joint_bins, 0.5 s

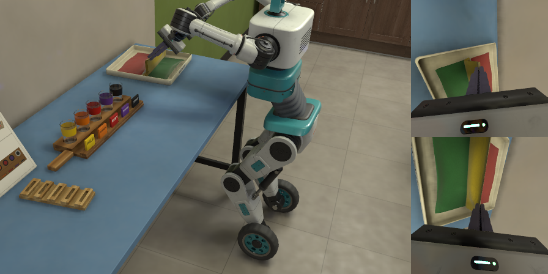R joints 106 29 -112 99 -123 56 -12, 639 -92 101, 70 10 -71, 70 10 71, 2. L joints 112 20 -118 101 59 -68 10, 612 96 102, 70 10 -71, 70 10 71, 2. Torso joints 285. Base. Camera -410 1797 961, 33 -77 -55, -91 -42 4

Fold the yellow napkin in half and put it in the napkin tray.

122 135 125 148 116 134 142 0 122 130 126 145 121 123 144 0 128 128 128 128
